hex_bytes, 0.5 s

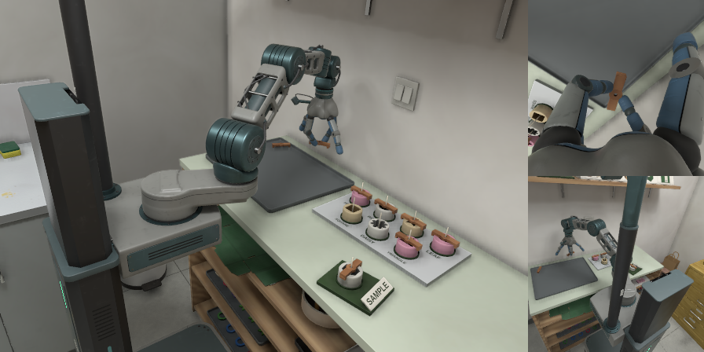R 213 574 1362, 1 100 1, 87 -1 49, 20, tips 0 -19 157, 112 0 147, 0 20 157, -112 0 147. Base. Camera 713, 1 47 88, 100 -3 0

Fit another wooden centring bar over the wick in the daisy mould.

23E7117FD80D7FC98CF7A800800800800800800800800800800800800800800800
